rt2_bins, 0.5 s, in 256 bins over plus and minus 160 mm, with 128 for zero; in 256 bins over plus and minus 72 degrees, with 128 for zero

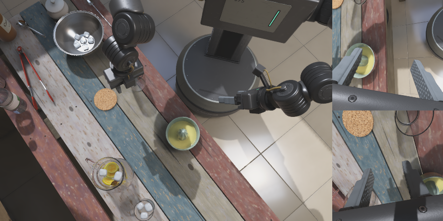R 515 -358 204, 9 -3 -100, -69 72 -9, 45. L 472 -16 220, -13 -58 -80, -55 72 -43, 76. Camera 787 -155 1073, -25 -6 -97, -25 97 0

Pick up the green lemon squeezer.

0 144 159 100 116 122 205 193 138 116 93 99 191 169 79
